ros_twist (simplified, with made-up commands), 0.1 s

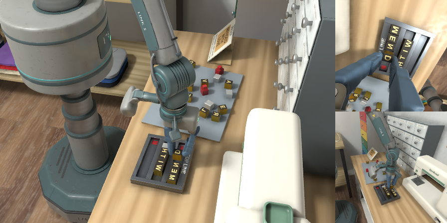R 434 -429 822, 0 0 -100, -99 17 0, 23. Camera 489 -1059 1581, -8 71 -70, 100 9 -2

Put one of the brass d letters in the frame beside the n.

twist: {linear: {x: -0.001, y: 0.004, z: -0.032}, angular: {x: 0.00, y: 0.00, z: 0.00}}
gripper: {position: 0.000}
